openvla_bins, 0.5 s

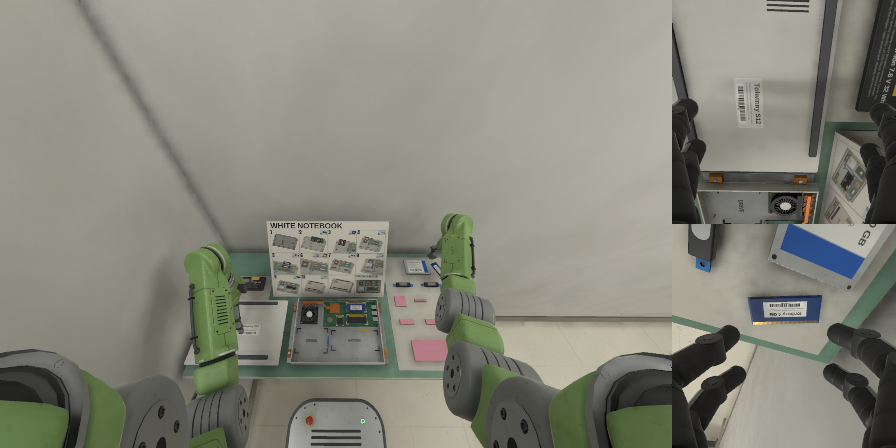R 441 153 903, 24 58 78, -38 -68 62, 66, tips 19 -41 146, 18 41 146, -18 41 147, -18 -41 147. L -302 261 716, 0 67 74, 0 -74 67, 126, tips 18 74 147, 18 -74 147, -18 -74 147, -18 74 147. Base. Camera 822, 0 -68 -73

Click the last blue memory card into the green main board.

128 127 131 127 128 128 134 128 128 128 128 128 128 128 128 128 128 128 128 128 127 131 128 128 128 255 128 128 128 128 128 128 128 128 128 128 128 128 128 128 128
